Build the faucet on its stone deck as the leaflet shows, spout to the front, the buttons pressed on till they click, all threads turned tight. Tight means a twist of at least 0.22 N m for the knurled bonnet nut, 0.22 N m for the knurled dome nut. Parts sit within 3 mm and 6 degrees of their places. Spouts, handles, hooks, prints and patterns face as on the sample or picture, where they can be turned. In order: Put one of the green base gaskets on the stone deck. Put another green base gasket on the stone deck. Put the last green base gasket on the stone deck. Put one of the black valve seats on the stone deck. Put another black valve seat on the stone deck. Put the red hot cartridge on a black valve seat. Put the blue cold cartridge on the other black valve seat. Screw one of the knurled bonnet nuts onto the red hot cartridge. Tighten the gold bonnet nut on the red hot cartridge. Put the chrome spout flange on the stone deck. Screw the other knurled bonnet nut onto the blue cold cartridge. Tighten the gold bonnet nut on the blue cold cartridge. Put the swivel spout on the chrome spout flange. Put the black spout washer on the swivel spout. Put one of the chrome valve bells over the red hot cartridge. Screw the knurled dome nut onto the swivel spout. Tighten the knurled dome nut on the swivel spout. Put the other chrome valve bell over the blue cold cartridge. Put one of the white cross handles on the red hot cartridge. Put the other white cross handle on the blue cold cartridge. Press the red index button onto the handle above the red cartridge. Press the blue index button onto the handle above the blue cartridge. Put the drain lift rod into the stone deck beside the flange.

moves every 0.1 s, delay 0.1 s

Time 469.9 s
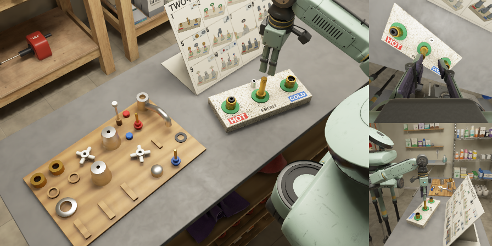C552 R559694458500600500547500588036e626666405

R450498484500481500500
R448499484500481500500
R449501484499482501500
R449503484499482501500
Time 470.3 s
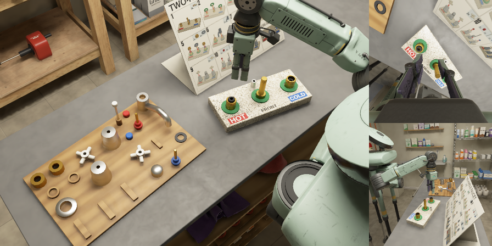C552 R537693451501600500520499598036e615665415

R448505484500481501500e465498520
R450506485500481500500e464497518
R450506484500481500500e460499518
R449507484500481501500e459501517
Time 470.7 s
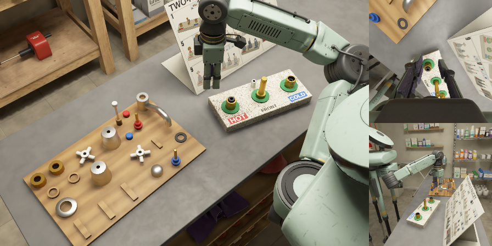C552 R515695444501600500492500600036e600664424

R449508485500482501500e459502514
R450509485500482501500e457503512
R449510484500481501500e455504510
R450511485500481501500e454504508
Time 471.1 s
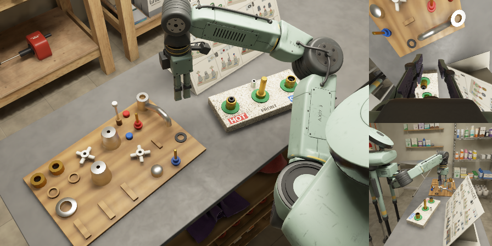C552 R491699437501600500462501593036e576665431

R450512485500481501500
R452513485500482501500
R455514486501483501500
R466512490501488501500e469504499
